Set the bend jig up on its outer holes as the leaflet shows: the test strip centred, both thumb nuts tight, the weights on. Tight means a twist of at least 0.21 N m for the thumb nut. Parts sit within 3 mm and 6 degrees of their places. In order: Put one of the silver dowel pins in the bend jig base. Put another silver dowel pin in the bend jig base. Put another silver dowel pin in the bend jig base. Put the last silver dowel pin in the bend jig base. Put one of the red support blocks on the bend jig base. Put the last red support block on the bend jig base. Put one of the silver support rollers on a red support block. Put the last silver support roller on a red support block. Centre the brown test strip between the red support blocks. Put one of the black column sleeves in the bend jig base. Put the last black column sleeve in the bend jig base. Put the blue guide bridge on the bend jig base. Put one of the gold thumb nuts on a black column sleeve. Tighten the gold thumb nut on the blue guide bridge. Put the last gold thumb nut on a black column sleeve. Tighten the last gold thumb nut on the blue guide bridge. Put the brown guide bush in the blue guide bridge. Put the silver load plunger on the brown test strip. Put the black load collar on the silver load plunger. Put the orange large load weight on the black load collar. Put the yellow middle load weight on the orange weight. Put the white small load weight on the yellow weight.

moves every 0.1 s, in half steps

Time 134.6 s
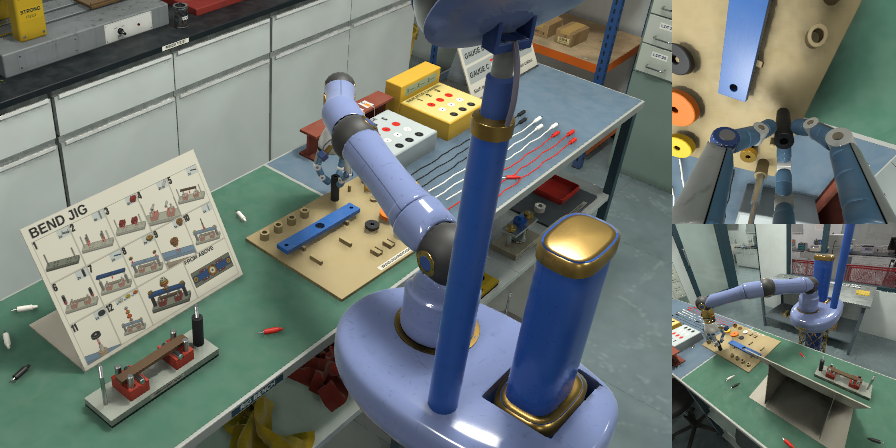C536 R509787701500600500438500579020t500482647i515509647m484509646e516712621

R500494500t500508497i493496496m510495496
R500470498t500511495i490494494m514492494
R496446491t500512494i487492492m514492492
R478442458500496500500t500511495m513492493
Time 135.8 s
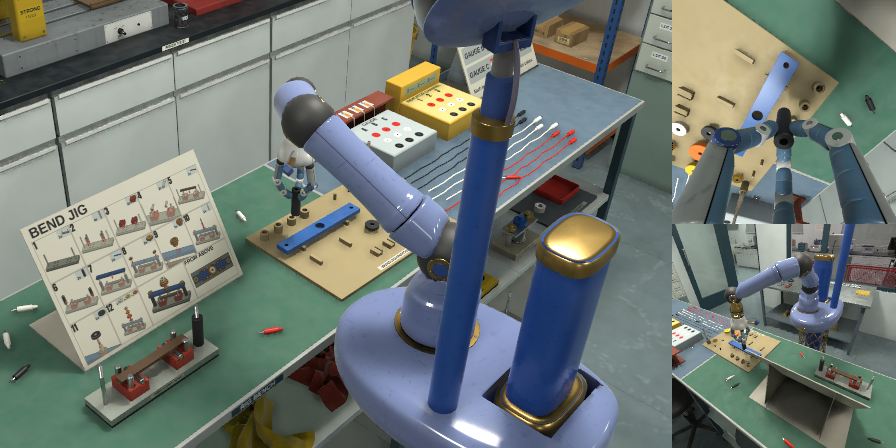C536 R484771656500600501423499564016t500484646i514508646m487508646e493681579

R437484385498480498500e492464408
R437484385498478500500e498468408
R435486385498478500500e503470413
R435486385498478498500e506474419
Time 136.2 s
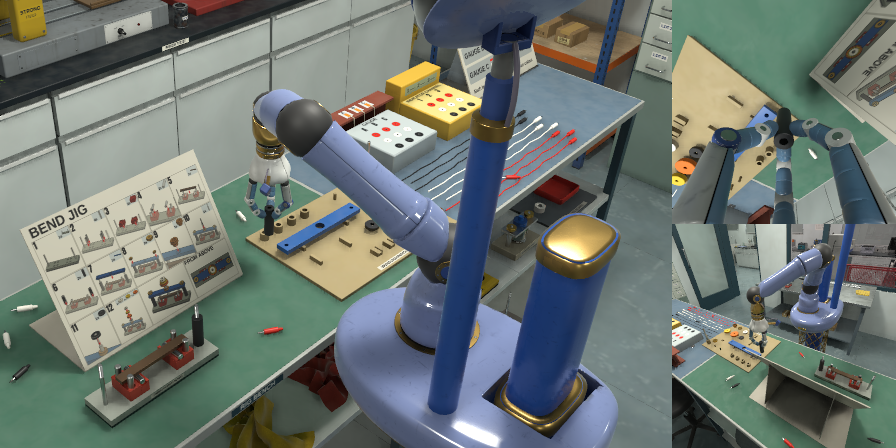C536 R470768632499600501414499551016t500484646i514508646m487508646e492673559

R436484387498476498500e511478422
R438486387498476498500t500513494i486490492m515490492e514484425
R436486387498476500500t500514493i484489490m517489490e515486431
R436486387498476500500t500513494i486490492m515490492e516490435
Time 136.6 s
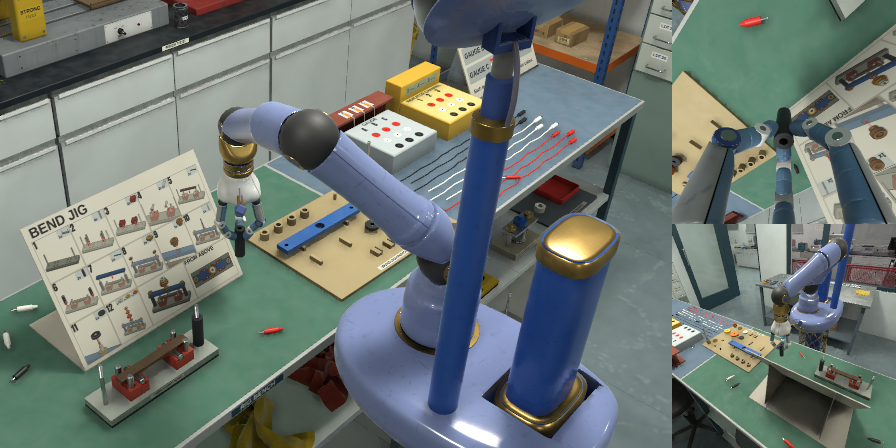C536 R457764607500600500406500535016t500484646i514507646m487507646e495669542

R438484389500476500500t500514493i484490490m517489490e515494439
R436484389500478500500t500515492i483489489m517489489e514498444
R436486387498478500500e509502451
R436486387498478500500t500513494i486491492m515490491e508506455
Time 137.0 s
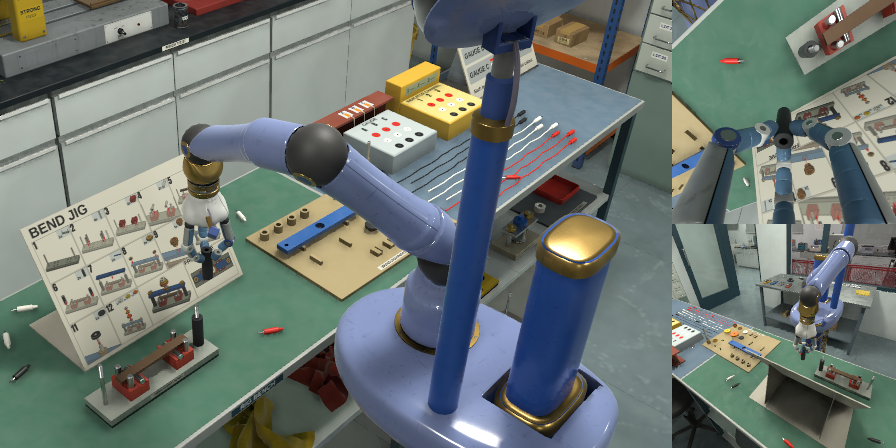C536 R443761583500600501402500518016t500484646i514507646m487507646e498669530

R436486387498478500500t500514493i484490491m516489490e505510458
R438484387498478500500t500515493i483489490m517489489e501516461
R436484387498480500500t500515492e498520464
R436486387500482500500e493524469
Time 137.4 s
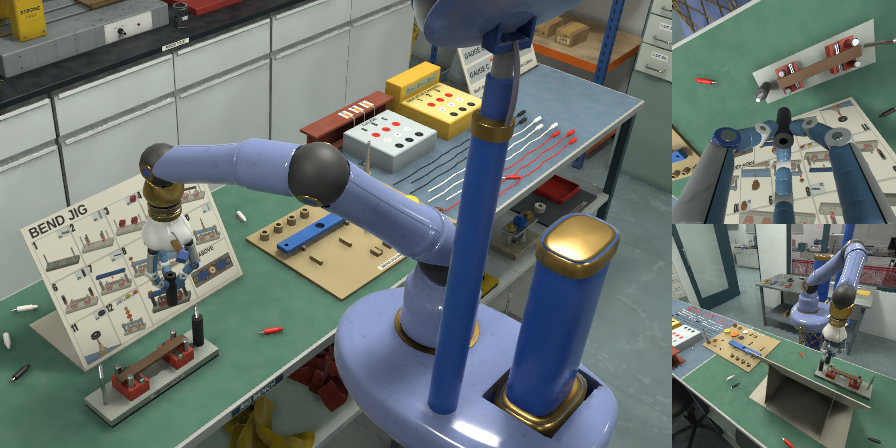C536 R429758558500600500400500502016t500484646i514507646m487507646e498672521

R436486389500482500500e488530472
R438486387498482500500e482536475
R438486387498484502500e476540483
R439486393498486502500e473546490
